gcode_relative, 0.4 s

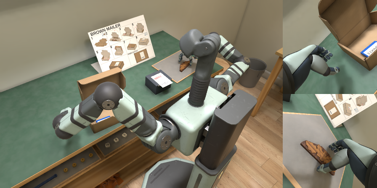R 429 -469 835, 0 0 -100, 99 14 0, 70, tips 13 -2 104, 18 80 106, 4 80 105, -11 81 102. L 451 373 911, 12 -26 -96, -93 31 -20, 40, tips 12 -13 104, 17 -66 105, 3 -65 105, -10 -65 103. Base. Camera -259 632 1753, 51 -51 -70, -70 -72 1

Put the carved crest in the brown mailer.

T1 G91 G1 X0.3 Y-0.5 Z-10.0 A0.0 B0.0 C0.0 S70.3
T2 G91 G1 X0.0 Y0.0 Z0.0 A0.0 B0.0 C0.0 S39.4
